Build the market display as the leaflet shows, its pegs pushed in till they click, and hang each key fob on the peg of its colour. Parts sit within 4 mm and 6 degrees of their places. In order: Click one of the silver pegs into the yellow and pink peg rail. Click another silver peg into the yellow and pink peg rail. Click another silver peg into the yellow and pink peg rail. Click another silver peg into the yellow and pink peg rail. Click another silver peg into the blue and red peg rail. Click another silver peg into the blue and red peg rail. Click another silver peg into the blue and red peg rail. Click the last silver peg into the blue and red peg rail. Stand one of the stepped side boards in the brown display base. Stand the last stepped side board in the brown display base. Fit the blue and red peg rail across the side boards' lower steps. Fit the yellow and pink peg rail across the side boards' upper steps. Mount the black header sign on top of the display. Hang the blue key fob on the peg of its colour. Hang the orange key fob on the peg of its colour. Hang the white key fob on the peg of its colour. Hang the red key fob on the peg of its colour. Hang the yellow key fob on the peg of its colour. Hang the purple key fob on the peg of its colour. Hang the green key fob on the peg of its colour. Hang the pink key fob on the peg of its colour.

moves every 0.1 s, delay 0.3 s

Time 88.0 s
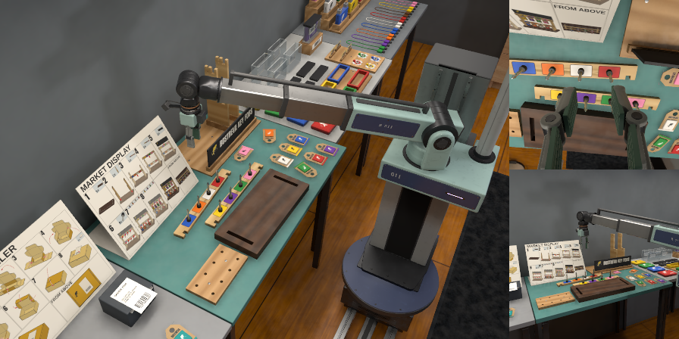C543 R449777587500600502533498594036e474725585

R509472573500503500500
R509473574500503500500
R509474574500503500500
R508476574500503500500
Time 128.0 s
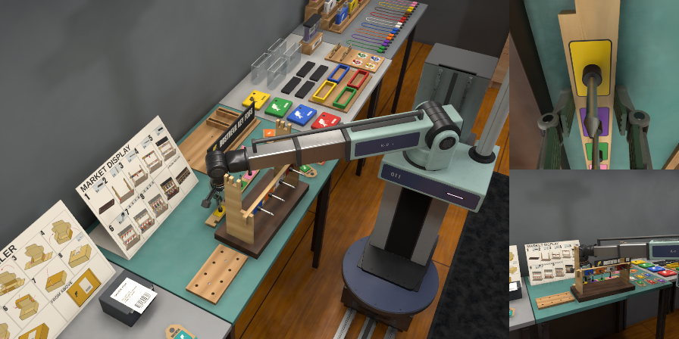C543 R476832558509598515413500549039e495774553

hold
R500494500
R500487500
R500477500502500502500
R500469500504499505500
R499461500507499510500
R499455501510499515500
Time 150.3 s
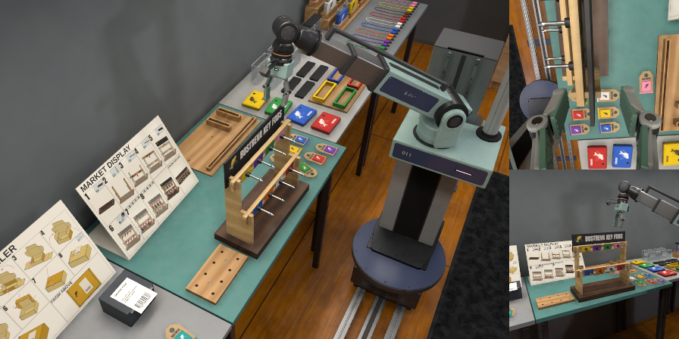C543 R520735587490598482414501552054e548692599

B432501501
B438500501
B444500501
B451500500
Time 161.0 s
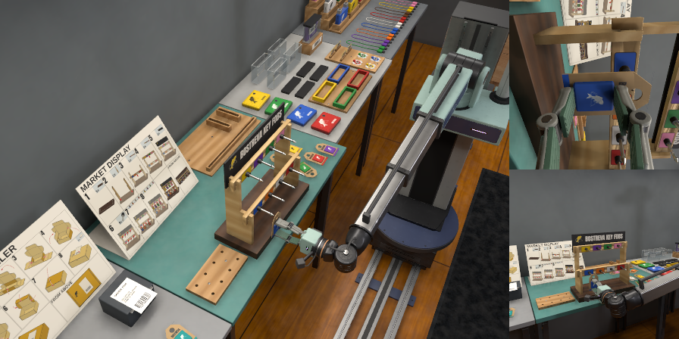C543 R523811511414500552500400500041e586805502

R496500504
R492500506
R489500508
R486499509
R485499509
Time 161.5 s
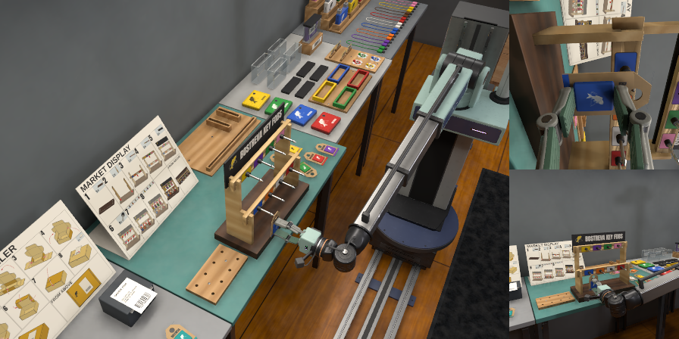C543 R522811512415500552500400500041e585805502

R486500508
R488502507
R491503505
R494503504
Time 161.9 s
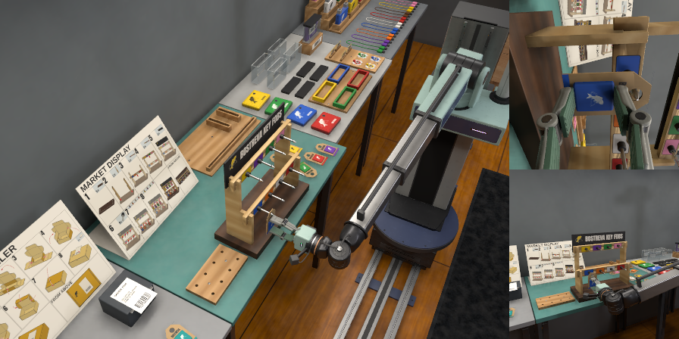C543 R518811515415500552500400500041e582805504

hold
R499501501499500500510
hold
hold
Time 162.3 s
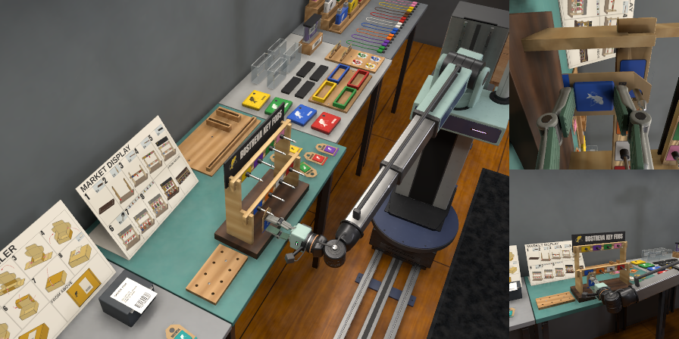C543 R515811516415500552500400500041e579806506

hold
hold
hold
hold
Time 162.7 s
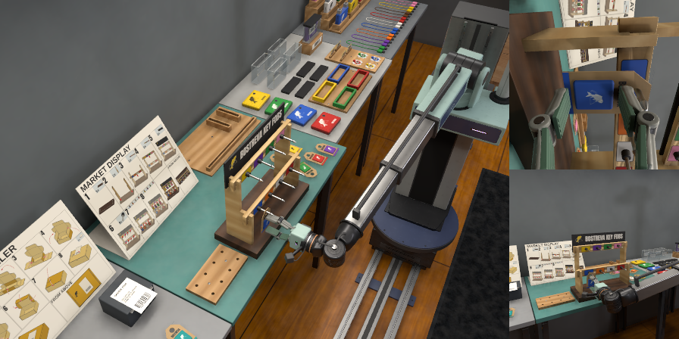C543 R515812517415500552500400500051e578806506

hold
R501500499
R505500497
R512500493
R523500488
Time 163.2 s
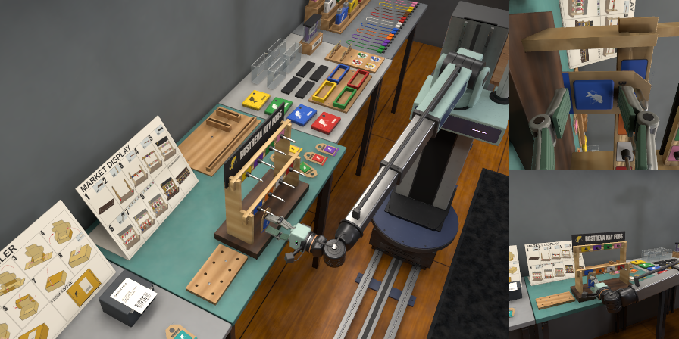C543 R515812517415500552500400501051e578806506

R535500486499501499500
R547499495492505497500
R556499508485510495500
R558497526478515496500
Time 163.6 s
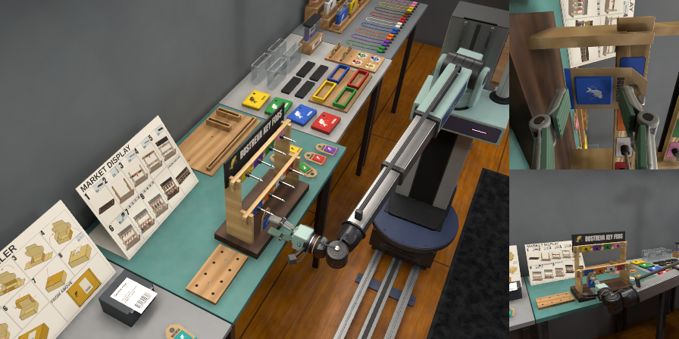C543 R518812515414500552500400501051e581806505

R556496540474519497497
R551495552472521500500
R545492561472523503500
R538491568473524505500
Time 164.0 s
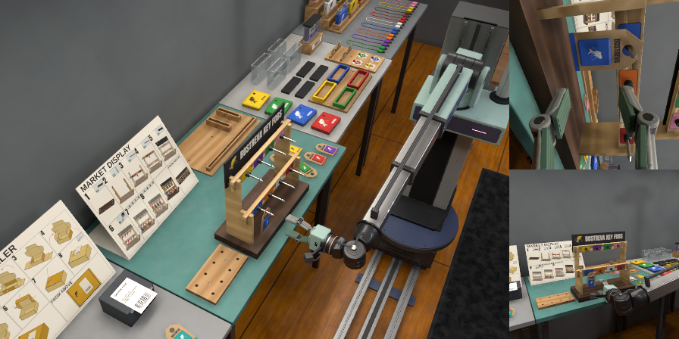C543 R533811516419510558497401513051e593800503

R531489572474524506500
R524489575475524508500
R520489577476523508500
R514490578476523509500
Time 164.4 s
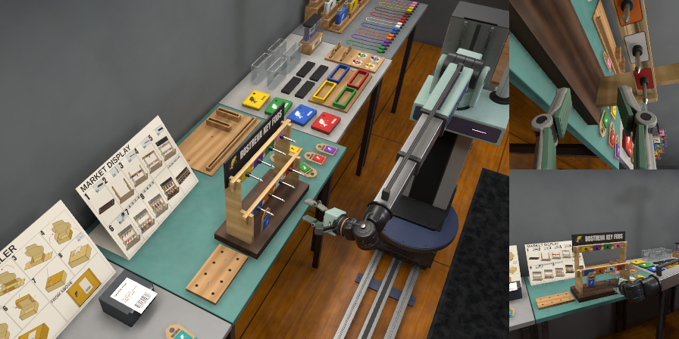C543 R548809533433528569505409541048e600789514

R510490578477523509500
R505491579477523510500
R501493579478523510500
R497495579478523510500
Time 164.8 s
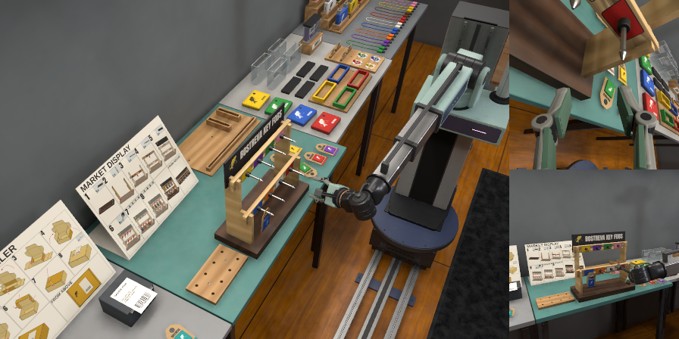C543 R555806556448542574525424560048e600779534

R493497578478523509500
R489499577478523509500
R485501576478523509500
R480504575478523509500
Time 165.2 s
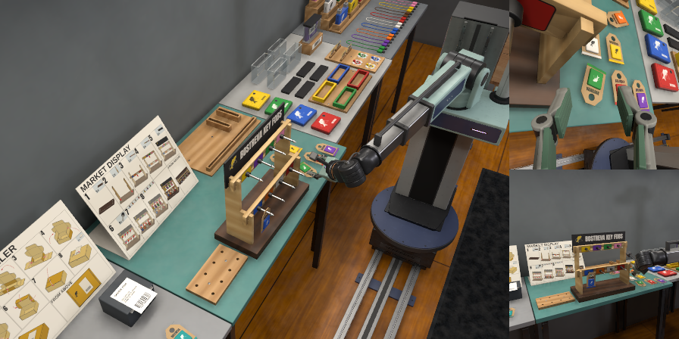C543 R556804581461556573548444568048e595770557

R476507574477523508500
R472510572477523507500
R469513570476524507500
R465515568476524506500
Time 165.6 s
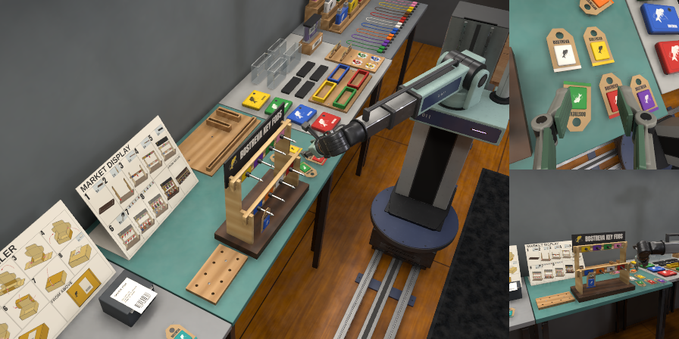C543 R552804605473570566569466564048e587763582

R463517566475525505500
R462518563475525503500
R461519560474525502500
R462519555473525501500
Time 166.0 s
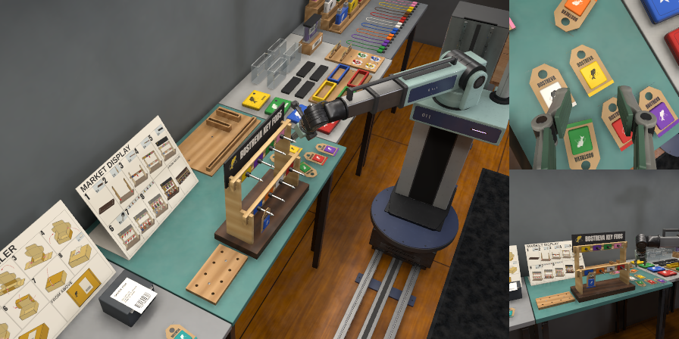C543 R543807627483583552586486550048e575760608

R463520550473524500500
R466519544475522498500
R469518538478519497500
R475515530483514497500
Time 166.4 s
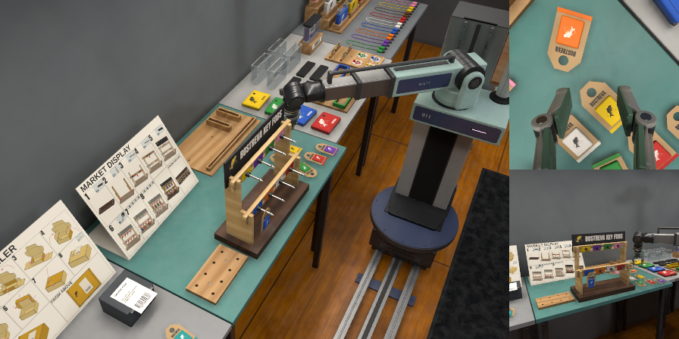C543 R531813646492595531596500527048e560759634

R482512522488510498500
R489508514493506499500
R493506508496503499500
hold
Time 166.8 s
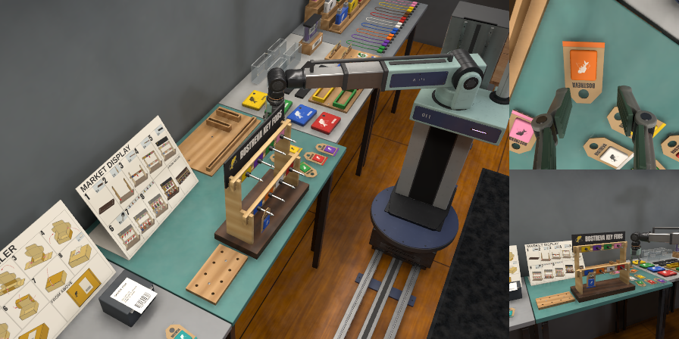C543 R520819659499600507600501505048e546762656

hold
hold
hold
R501505500
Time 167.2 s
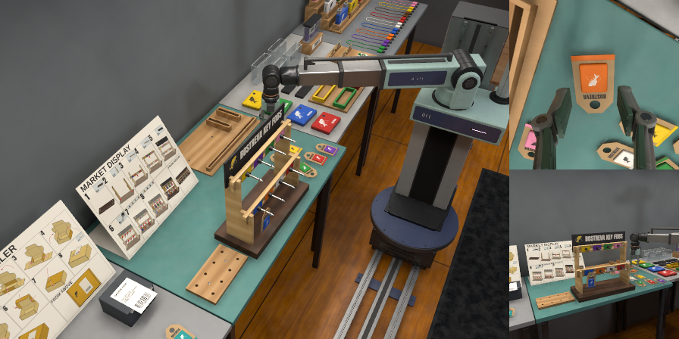C543 R517821662500600500600500500048e542763663

R501510500
R501518500
R500523500500500501500
R500522500
R500519500
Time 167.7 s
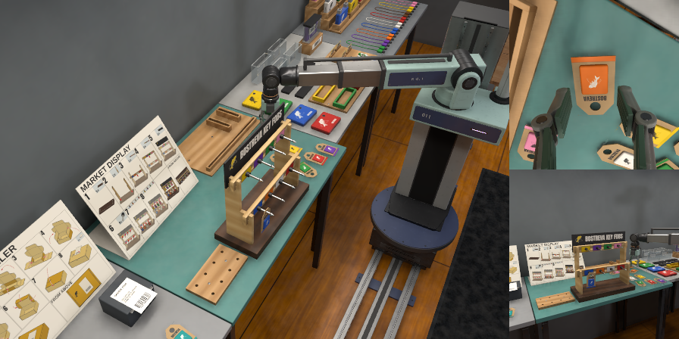C543 R517822663500600500600500500048e542765663

R500513500
R500509500
hold
hold
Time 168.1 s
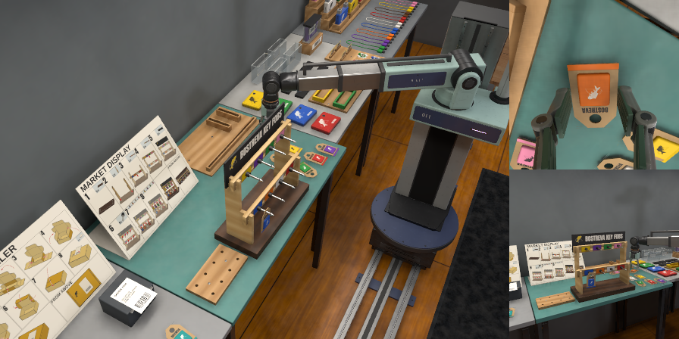C543 R518829663500600500600500500048e543770663

hold
R500500500500500500480
hold
hold
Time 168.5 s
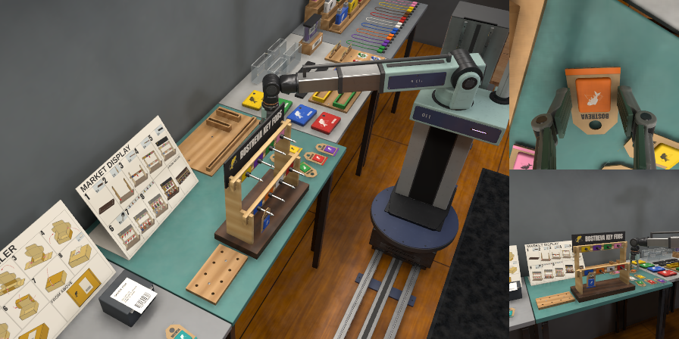C543 R518831662499600500600501500048e543772663

hold
hold
hold
R500494500500500500504
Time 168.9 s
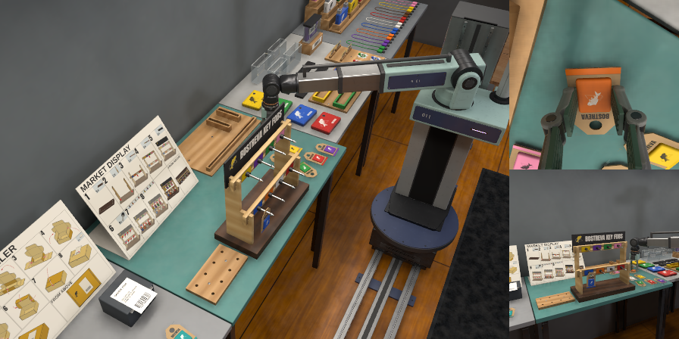C543 R518831662499600500600501500035e543772663

R501487499
R503477497503497500500
R507470493508492501500
R511467488514486502500
R515469484520480502500
R517472481524476502500
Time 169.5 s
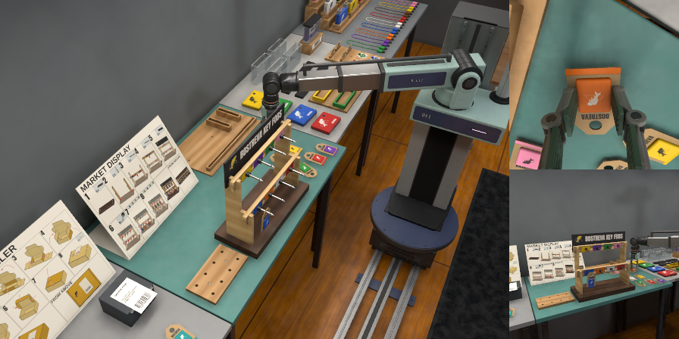C543 R518828662499600501600501500035e543770662

R518476480525473500500
R518479479526473498500
R519480478526472496500
R519481476525473494500
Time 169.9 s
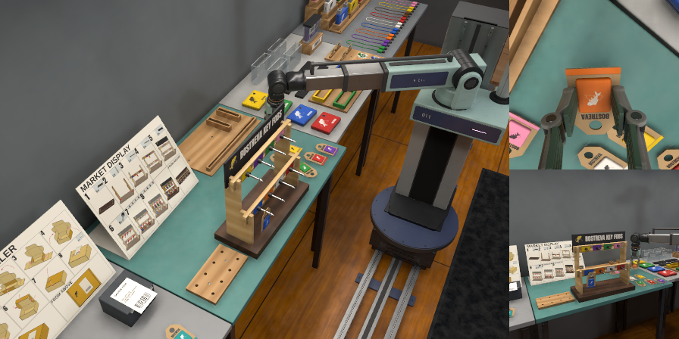C543 R522819658496598518598501518035e549762650

R521482475525473492500
R521482473525473491500
R522483471525473489500
R522484469524474488500
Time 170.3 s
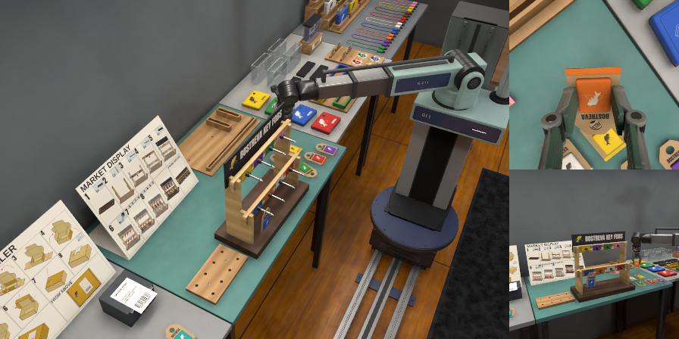C543 R527812651489590542588489545035e558760633

R523486467524475487500
R523488466524475485500
R523489465524475484500
R523490464523476483500
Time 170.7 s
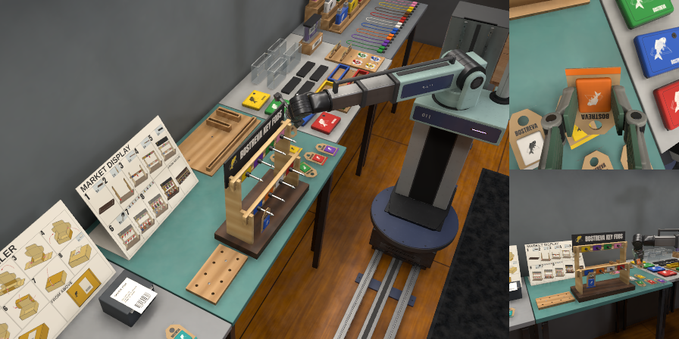C543 R534807643483578560570466563035e567762617

R523492462523477482500
R523494461523477481500
R522496459523477481500
R521498458523478480500
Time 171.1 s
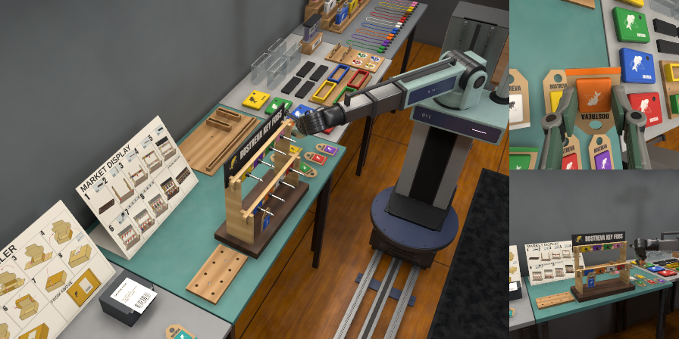C543 R541803632477564573544440567035e577765602

R520499457523479480500
R519501456523479479500
R518503455523480478500
R517503454523480478500
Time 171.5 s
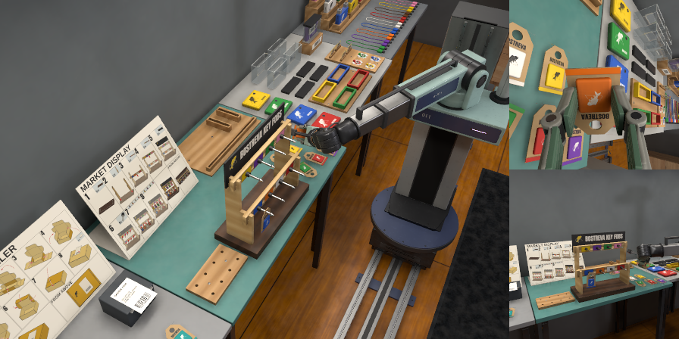C543 R548801619469550581514418556035e587771587

R515505453523481477500
R513506451523481477500
R511507450524481477500
R510508448524481478500
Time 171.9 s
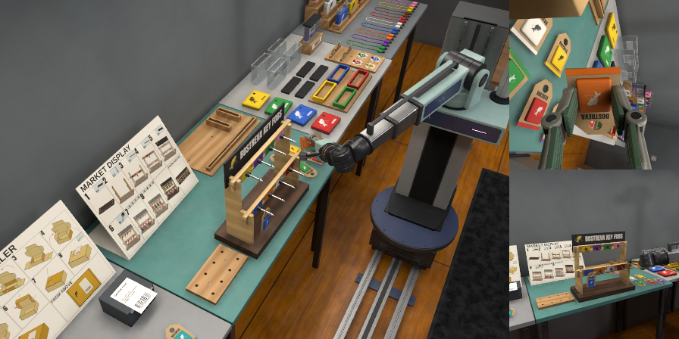C543 R555802604459536584480407530035e597779571

R507509447524481478500
R504509445524482478500
R501510444525482478500
R497509442525482478500
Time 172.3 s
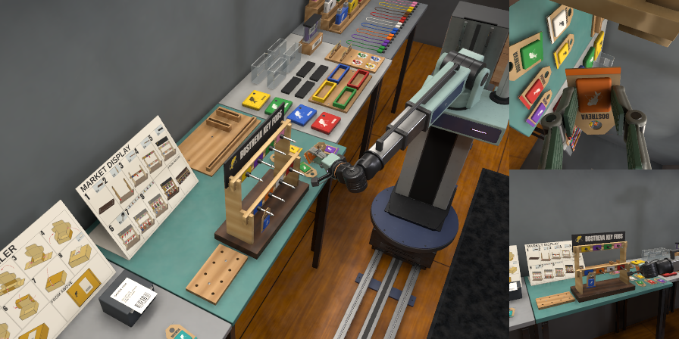C543 R558804590451527583457410504035e603784561

R493508441526482479500
R488508439526482479500
R483508437527482480500
R478507436527482481500
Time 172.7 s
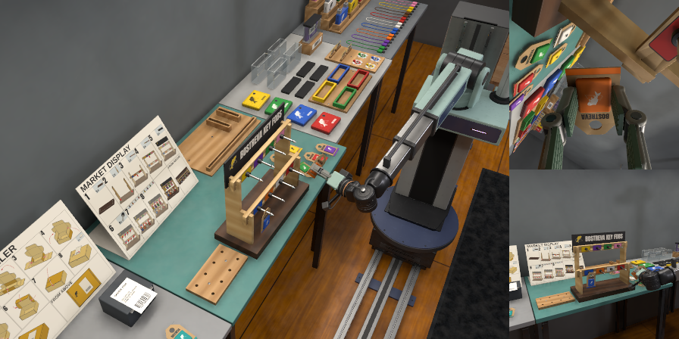C543 R559807573440518578439426471035e608791547

R473506436528482483500
R468505438529482484500
R463505440529482486500
R460503447527484488500
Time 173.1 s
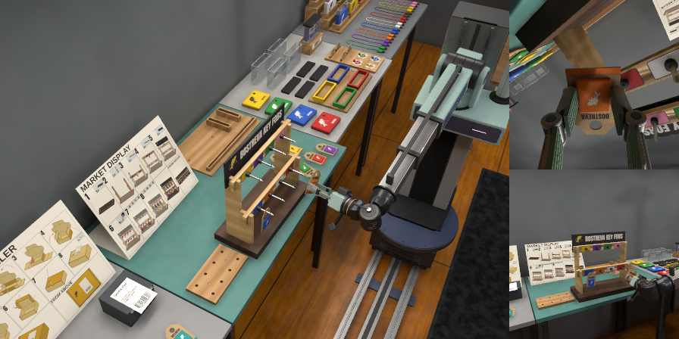C543 R554809554429511570434453441035e608797534

R459502456523487491500
R464501471516492495500
R472501484510495497500
R481500494
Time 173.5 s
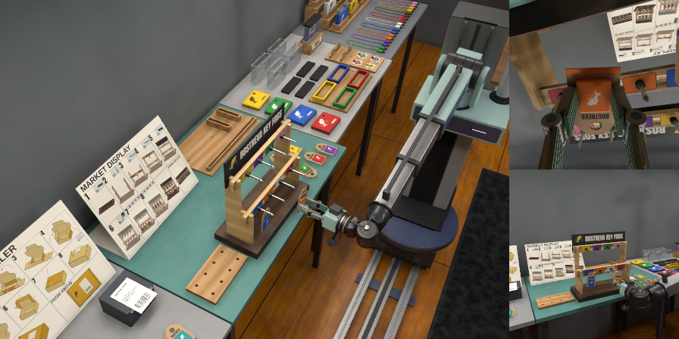C543 R544811535419504558442484420035e603802522

R489500500
hold
R497500501
hold
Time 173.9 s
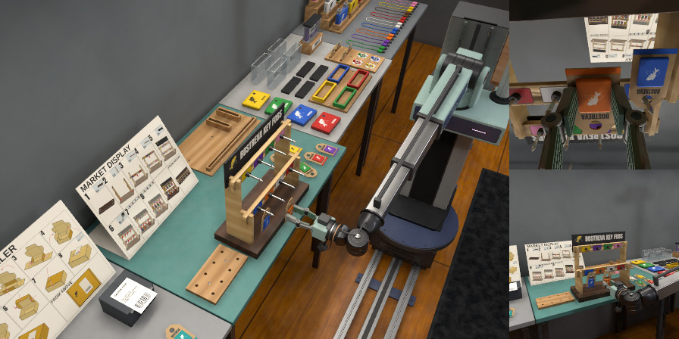C543 R534811527415500552448499415035e596805517

hold
R500500500
hold
hold
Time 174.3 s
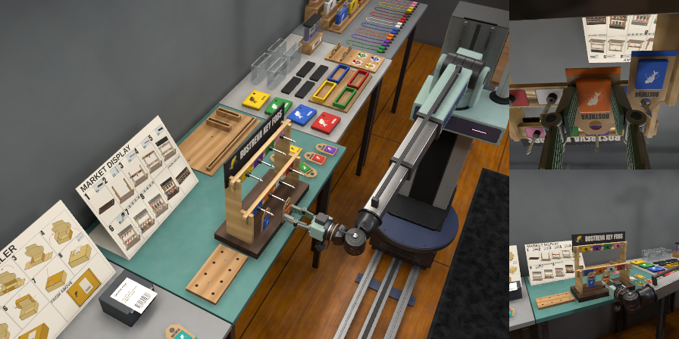C543 R532811528415500552448500415035e595805518

R498500501
R496500503
R492500505
R489499507
R486499509
R485499510
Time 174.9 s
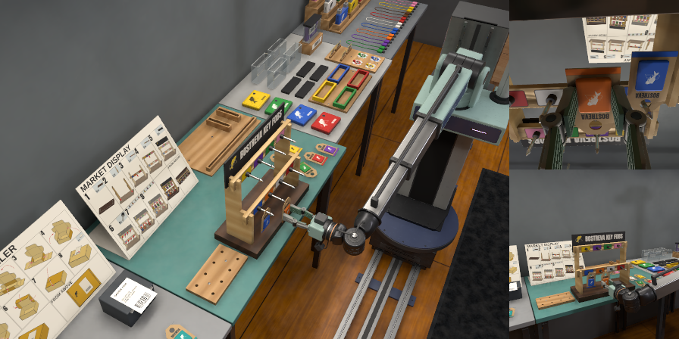C543 R531811528415500552448500415035e594805518

R485501509
R488502507
R491503505
R494502503
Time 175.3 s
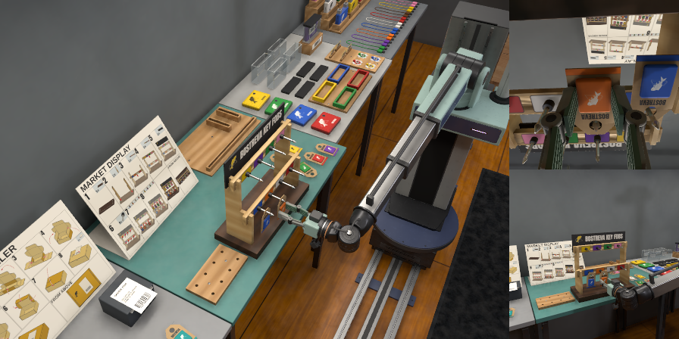C543 R527811531415500552448500415035e591804520

R497502502
R498501501500500500510
hold
R500500500
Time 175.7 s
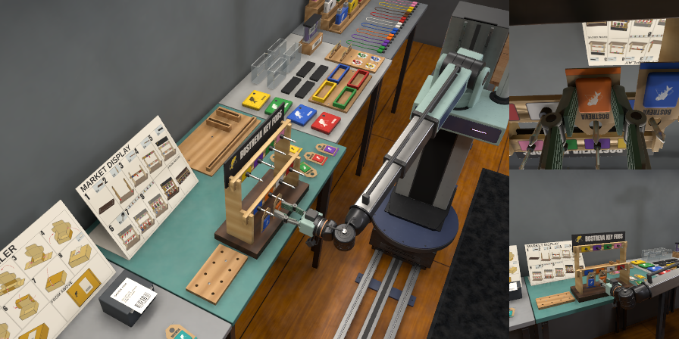C543 R524811532415500552448500415035e588805522

hold
hold
hold
R506500497
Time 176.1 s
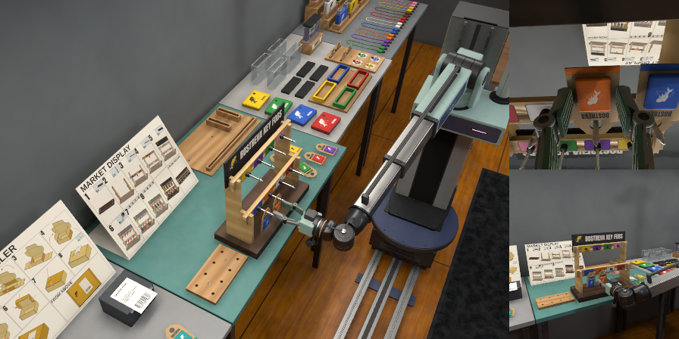C543 R524811532415500552448500415045e588805522

R513500493
R525500488499499498500
R537500487497499495500
R547498500493497488500
R553497517488496480503
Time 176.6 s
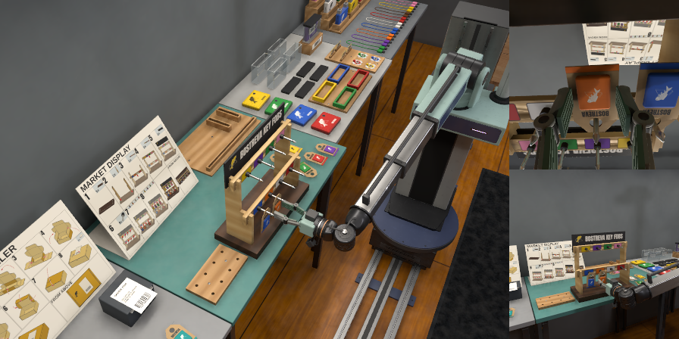C543 R525811532415500552448500415045e589805521

R553494539485496475500
R549491554485496473500
R541490565486497473500
R533489571486498475500
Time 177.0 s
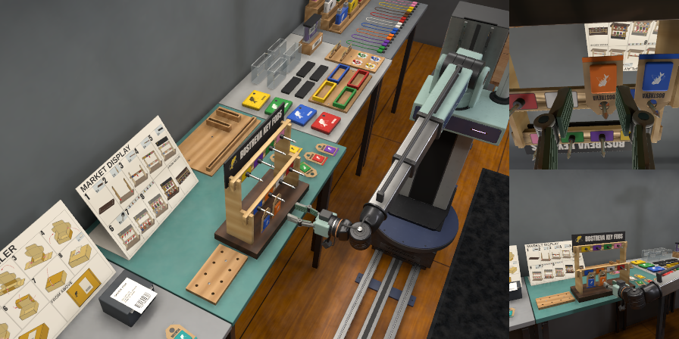C543 R538811530414511550450500413045e601799522

R525490576487499476500
R519491577487500476500
R512493579488500476500
R505496580487500476500
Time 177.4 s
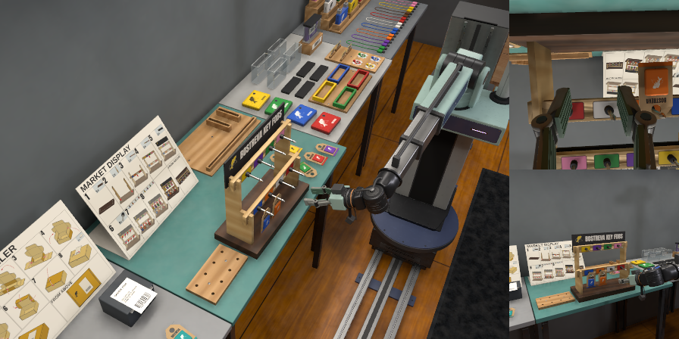C543 R552808549420543542453500412048e612780544

R496501579487501475500
R487506578486501474500
R477511574486502473500
R469516570485502473500
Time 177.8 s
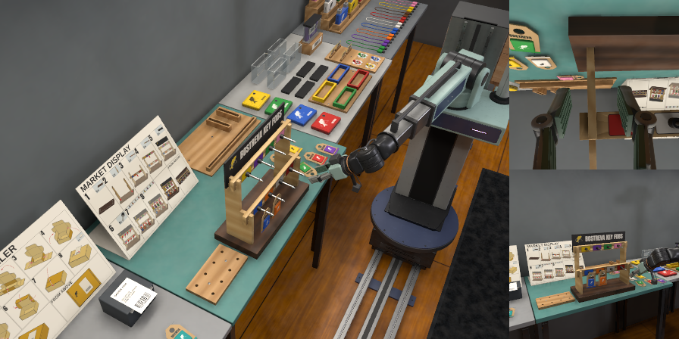C543 R557806573434567535453500412048e611766571

R462521564484502472500
R458524558483502471500
R457525550483503471500
R460523542485503474500
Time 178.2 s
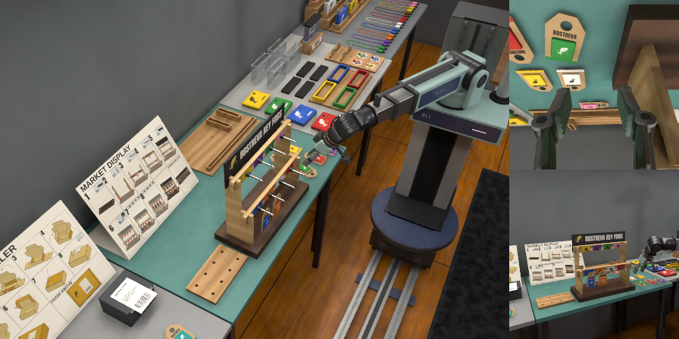C543 R551809597457587524452500412048e597759597

R468519531488502479500
R477515521492501486500
R485511513495501491500
R491507507
